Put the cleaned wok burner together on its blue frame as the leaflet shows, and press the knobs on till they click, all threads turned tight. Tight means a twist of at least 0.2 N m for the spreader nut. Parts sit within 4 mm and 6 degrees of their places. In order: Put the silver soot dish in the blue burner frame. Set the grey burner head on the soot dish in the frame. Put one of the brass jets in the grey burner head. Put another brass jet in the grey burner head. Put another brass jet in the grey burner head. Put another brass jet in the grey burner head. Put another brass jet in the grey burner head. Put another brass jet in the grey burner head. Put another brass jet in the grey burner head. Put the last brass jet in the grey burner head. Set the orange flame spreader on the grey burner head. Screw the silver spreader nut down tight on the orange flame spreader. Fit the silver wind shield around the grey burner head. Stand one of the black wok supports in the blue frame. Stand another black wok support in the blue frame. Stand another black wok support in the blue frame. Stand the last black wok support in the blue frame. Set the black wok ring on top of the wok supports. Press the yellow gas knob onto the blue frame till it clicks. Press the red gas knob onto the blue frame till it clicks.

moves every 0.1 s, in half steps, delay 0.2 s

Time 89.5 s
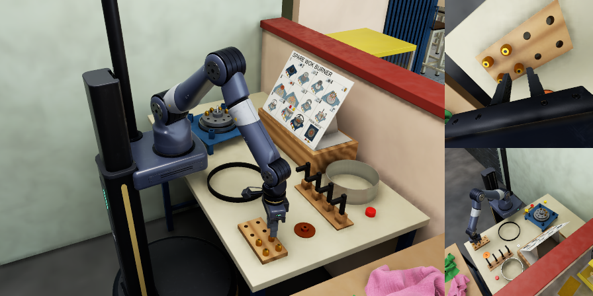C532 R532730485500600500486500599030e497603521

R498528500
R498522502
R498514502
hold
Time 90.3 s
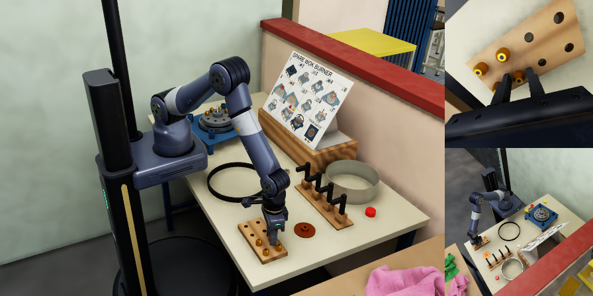C532 R532736485500600500486500599024e499608519

hold
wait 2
R498478500
R498458506
R494452532500496500500
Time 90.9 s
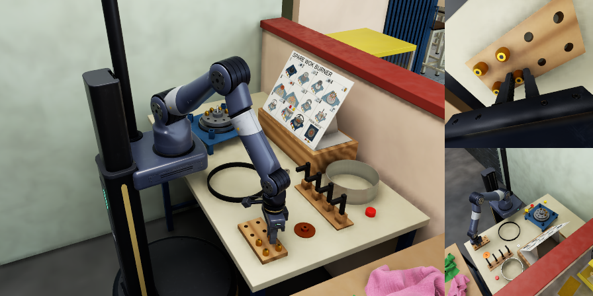C532 R532736485500600500486500599019e499607520

R492458564500492500500
R488464590500488500500
R485472604502486500500
R483478606502486500500
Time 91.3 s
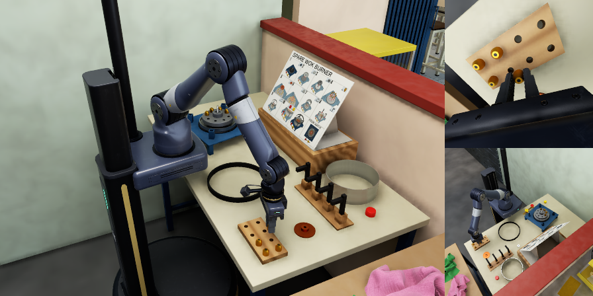C532 R530727495500600499482501598019e496597529

R483480608500486500500
R483482608500484500500
R481482610502484500500
R479482610502486500500
